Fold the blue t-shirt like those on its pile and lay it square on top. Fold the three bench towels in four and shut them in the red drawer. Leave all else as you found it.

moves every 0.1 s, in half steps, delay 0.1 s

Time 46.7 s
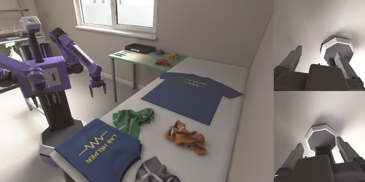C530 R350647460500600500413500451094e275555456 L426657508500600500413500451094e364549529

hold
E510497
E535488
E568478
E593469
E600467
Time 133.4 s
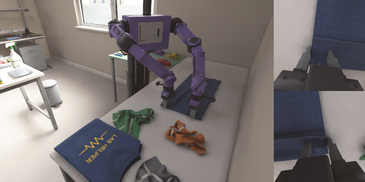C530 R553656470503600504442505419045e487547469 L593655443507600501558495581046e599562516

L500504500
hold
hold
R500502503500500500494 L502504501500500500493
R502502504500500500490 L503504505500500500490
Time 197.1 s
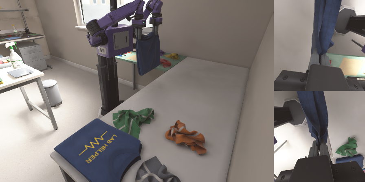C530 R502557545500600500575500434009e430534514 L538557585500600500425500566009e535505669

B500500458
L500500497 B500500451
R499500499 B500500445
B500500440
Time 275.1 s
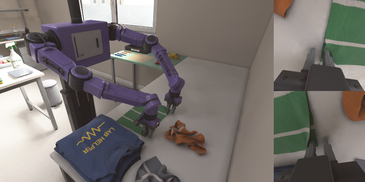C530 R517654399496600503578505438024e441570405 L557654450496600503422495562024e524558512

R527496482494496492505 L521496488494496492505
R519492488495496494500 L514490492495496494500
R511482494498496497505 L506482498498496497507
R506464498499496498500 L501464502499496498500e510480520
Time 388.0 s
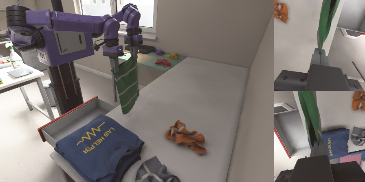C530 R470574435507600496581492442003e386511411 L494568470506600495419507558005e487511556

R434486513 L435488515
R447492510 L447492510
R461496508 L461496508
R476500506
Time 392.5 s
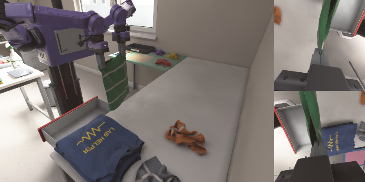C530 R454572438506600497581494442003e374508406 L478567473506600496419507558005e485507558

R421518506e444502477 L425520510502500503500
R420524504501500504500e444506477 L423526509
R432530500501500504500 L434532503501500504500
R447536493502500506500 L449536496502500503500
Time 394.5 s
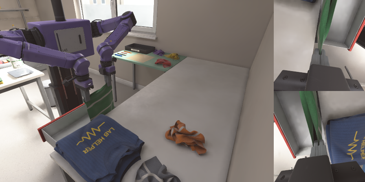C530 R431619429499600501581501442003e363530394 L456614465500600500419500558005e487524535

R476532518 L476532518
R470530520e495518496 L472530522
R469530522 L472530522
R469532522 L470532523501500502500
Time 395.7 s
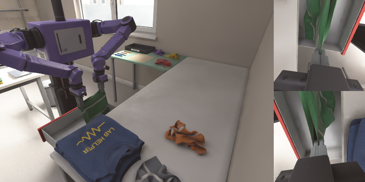C530 R414637442498600502582503442003e361539393 L439632477498600501419498558005e486532530

R464536525 L465534527
R466536524 L467536526501500502500
R466536524 L467536526
R466536524 L467536526501500502500
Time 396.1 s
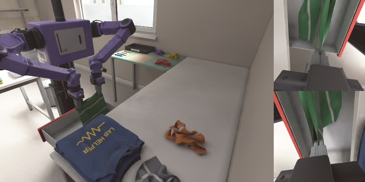C530 R408644446497600502581504442003e362542393 L433638482497600502419497558005e485535527

R466534524501500502500 L468534525e492528483
R466536524 L466534524501500502500
R466536524 L468536525
R466536524 L468536525
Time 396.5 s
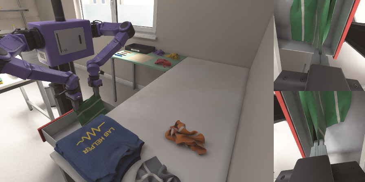C530 R402650450496600503581505442003e363547393 L427645486496600503419496558005e484540524

R469532522e498530501 L470532523
R472528519 L473528521
R478522514 L479522516501500502500
R483518511501500502500 L484518512
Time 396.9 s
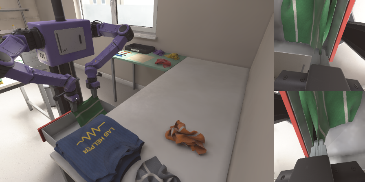C530 R397655454496600503581505442003e363552394 L422650490496600503419495558005e482544521

hold
hold
hold
hold
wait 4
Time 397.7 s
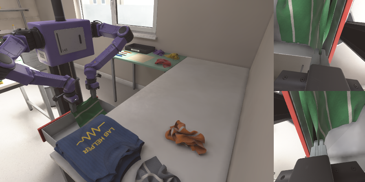C530 R396656455496600504581506442003e363552394 L421651490495600503419495558005e482545521

R497500500 L498500501
R493498501 L496500501
R490496500 L491498502
R486494501500500503500 L486498501501500502500e499510498
R483492501 L483498501e498510497
R480492500502500503500 L481498502502500503500
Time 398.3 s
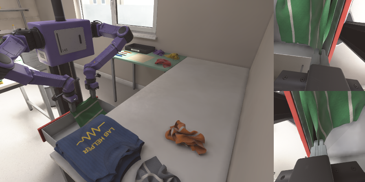C530 R394656455495600504581506442003e362552394 L419651490495600503419494558005e481546520

R480492500502500503500 L481498502
R480492500502500503500 L480498503502500503500
R480490500 L478498502
R478490502502500503500 L480498500502500503500
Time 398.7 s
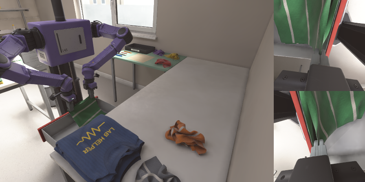C530 R390654455493600505581508442003e359551393 L416651491494600505419492558005e480547518

R481492502 L483498501
R484494502 L484498502
R488494501500500503500 L487498503501500502500
R490496500 L491498502
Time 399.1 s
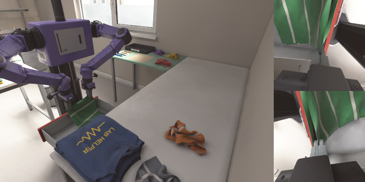C530 R387653455492600506581510442003e357550392 L413651491492600506419491558005e479547517

L496500501
R497498500
hold
hold
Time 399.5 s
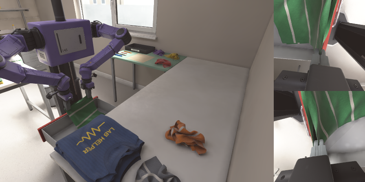C530 R386652455491599506581510442003e356549392 L412651491492599506419490558005e478547516

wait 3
R506502498500498500500 L504500499500498500500
R512506496499496498500 L509502495499496498500
R523510490499494496500 L517504492498496497500
R529512488498494494500 L523506490496494495500
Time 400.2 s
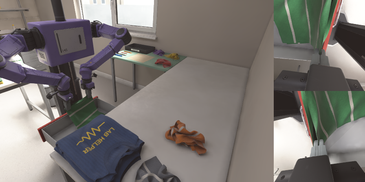C530 R388653455492600506582510443003e358550392 L413651491492600506418490557005e479547517

R536516485498494494500e512508503 L528508491495494494500
R541518484495492494500e518512504 L531510488497492492500
R543520484494490492500e521512504 L533512487495492491500
R542522483494490492500 L535514486495490491500
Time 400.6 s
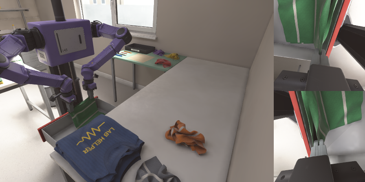C530 R394656452495600503584506447003e361551393 L418652489496600503416495554005e479547517

R542522483495492491500 L535516486494492492500e507506509
R539524482495494491500 L535518486494492492500e507508509
R536526485495494491500 L533520487495494491500e505510506
R536528485495496491500 L533522487495496491500
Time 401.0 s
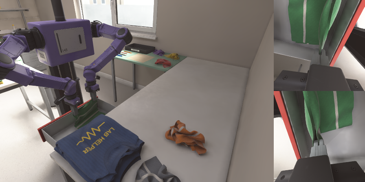C530 R401660449500600500587500450003e365553394 L424655486501600500413501549005e480548519

R535528486495496491500 L532524485495496491500
R535530486494496489500 L533528487495496491500
R535530486494496489500 L535530486494496489500
R533530487494498489500 L533532487494498489500
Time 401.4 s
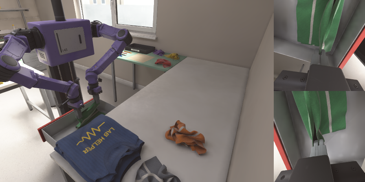C530 R408665447506600497588493453003e368556396 L430660484507600497412507547005e480550518

R532530485494498489500 L532532485494498489500
R529530488494496489500 L530534487495498491500
R527530489495496491500 L527532486494496492500e497528502
R524528489494496492500 L527532489494496492500
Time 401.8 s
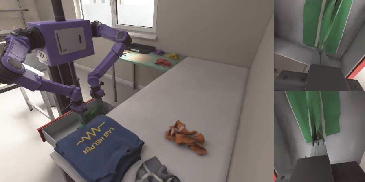C530 R413671444513599494588486455003e370560397 L435666481513599494412514545005e478554517

R523526490495498494500 L524532492494498492500
R521526491497498492500 L522532493497498492500
R519526492497500492500 L520532490498500494500
R518526491497500492500 L520532490498500494500
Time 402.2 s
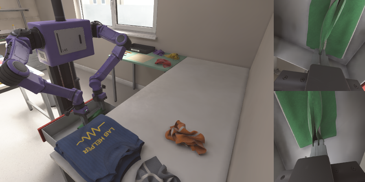C530 R418676442517598492588481457003e372564399 L440673479518598491412520543005e477558517

R518524491498500494500 L520532490498500494500
R518524494498498494500e501522507 L519532492495498494500
R518524494498498494500 L517532492495498494500
R515524493495498494500 L515532493
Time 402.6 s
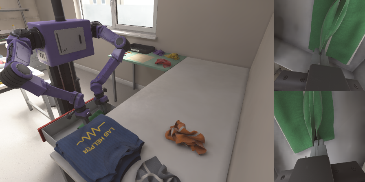C530 R421680441520597491587478457003e373567400 L443678478521597490413523543005e476562517

R512520493 L512530493498500494500
R509518495496500495500 L512528496
R508514497499500496500 L508522497498500497500
R504510499499500496500 L506516498498498497500
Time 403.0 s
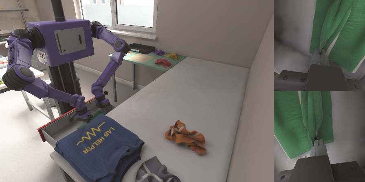C530 R423684440523597489587474458003e374570402 L445683477524596489413527542005e474566516

R502506499
hold
hold
hold
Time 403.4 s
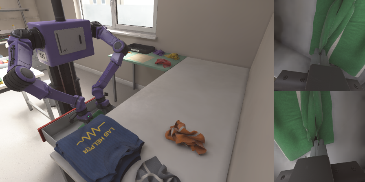C530 R423685440525596489587473458003e373571402 L446685476525596488413528541005e473567516

hold
R502502499500500500510 L502500499500500500508
L502502499500500500510
R503502498499500498500 L503502498500500500507
R506500498499500498511 L506502498499500498509
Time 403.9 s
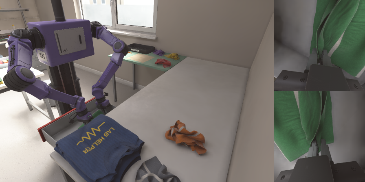C530 R424685440525596489587473458013e373571402 L446685476525596488413528541012e473567516

R508500497 L509502495
R511502494498500497500 L512502493e501506504
R517502492496500495500 L518502491499500496500e501506504
R523502490497500492500 L524502489498500494500
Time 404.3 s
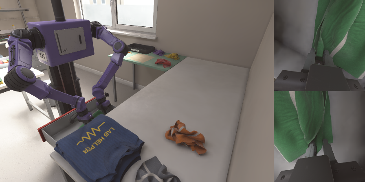C530 R425685439526596487586471458024e374571402 L448685475527596488414529541024e474568517

R523500490497500492500 L525500486497502492500
R518500491498500494500 L521500488497502492500
R509494495500502500500 L513494490499502498500
R502486499502504503500 L504486495501504504500
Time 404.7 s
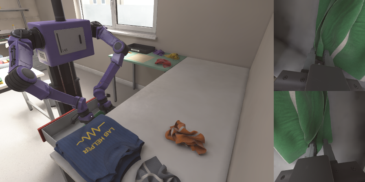C530 R429685437529595486585467459024e374571403 L452685473530594486415533541024e473567516

R495472504503504508500 L498472497503504508500
R489462506505504509500 L493460498505504509500
R485454509505504509500 L492452496505504509500
R483452508503504508500e488470484 L492452496505504509500
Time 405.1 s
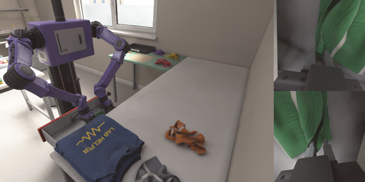C530 R427679438524596488585473456024e374566401 L451679472525596487415528544024e476561517

R485458509502504506500 L492460496505504506500
R489468509504502505500 L495470496
R492482506502502503500 L496482498501502502500
hold
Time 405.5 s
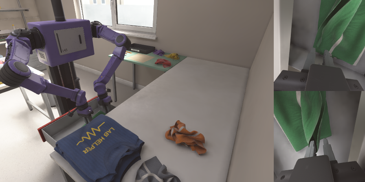C530 R425673440521597489585476454024e373563399 L450673472522597489415525546024e477556517

L500498500
R500500500
hold
hold
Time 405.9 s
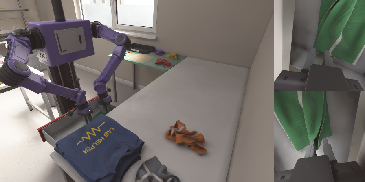C530 R425673440521597489585476453024e373562399 L450673472522597488415525546024e478556517

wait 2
R502502499499500498500
R506504498498498497497
R508506497496498495500
R512508496497498492500
R514510495495498491500
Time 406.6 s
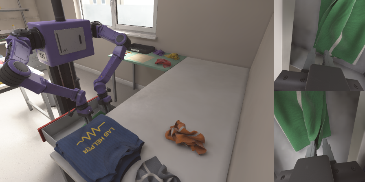C530 R426673439523597488585474454021e373563399 L450673472522597488415525546024e478556517

R517510492494496489496
R517510492494496489500
R518508491494496489500
R520506490493498488500
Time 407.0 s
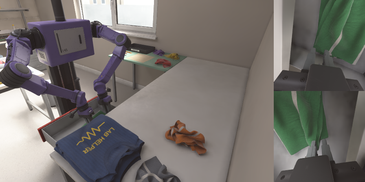C530 R429675438529594485584467457017e373566400 L450673472522597488415525546024e478556517

R523506487493500485500
R523504487492500483500
R519502488492500483500
R512498493
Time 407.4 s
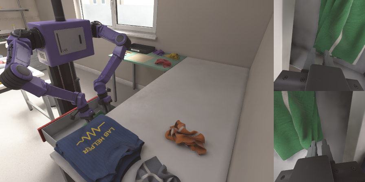C530 R433676436538591482581458459017e372568400 L450673472522597488415525546024e478556517

R505494496498502497500
R500484500501504502500
R494474502502504506500
R491466505502504506500
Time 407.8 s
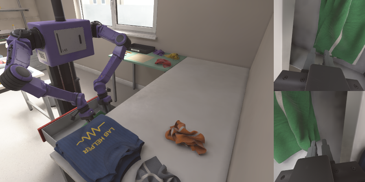C530 R433675435540590480579456459017e371567400 L450673472522597488415525546024e478556517

R488466507502502506500
R489470506504502505500e487482490
R491476505502502503500 Le504502505
hold
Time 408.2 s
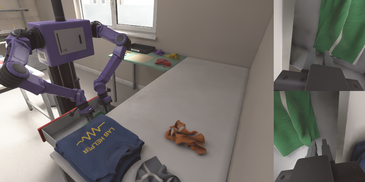C530 R431669436536591481580459457017e370564398 L450673472522597488415525546024e478556517

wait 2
R500500500
hold
R498500501
R492500506501500502500
